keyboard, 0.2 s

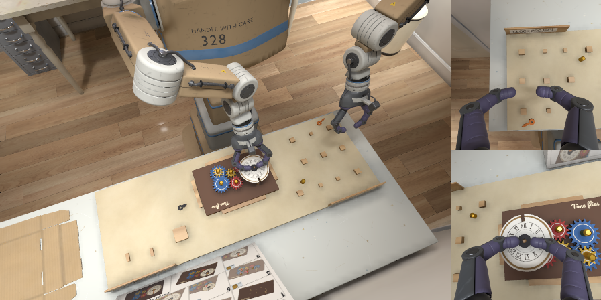R 77 756 307, 23 85 -47, -97 15 -20, 16, tips 0 -18 130, 0 14 131. L 382 704 417, 15 90 -41, -94 0 -35, 30, tips 0 24 130, 0 -23 131. Base. Camera 1651, -2 90 44, 100 2 0

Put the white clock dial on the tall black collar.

R> d1 f11 x15
